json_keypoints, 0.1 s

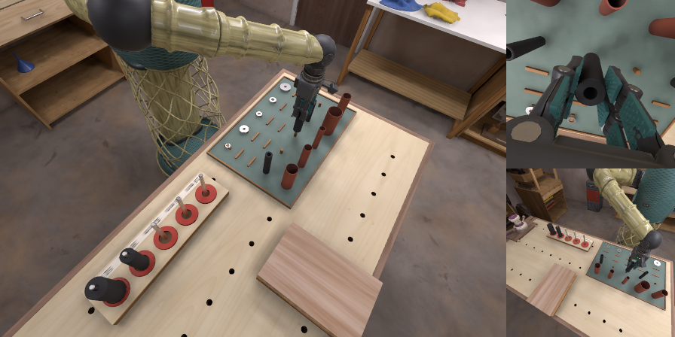R 712 170 1052, 0 0 -100, 26 -96 0, 28. Base. Camera 1072 -382 1697, -37 35 -86, 63 78 4
{"arm": {"points": [712.0, 169.8, 1171.8, 706.1, 193.5, 1051.9, 718.8, 146.7, 1051.8]}, "base": [0.0, 0.0, 0.000]}

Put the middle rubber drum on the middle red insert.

{"arm": {"points": [712.1, 169.6, 1178.6, 707.5, 189.1, 1058.7, 717.9, 150.8, 1058.6]}}
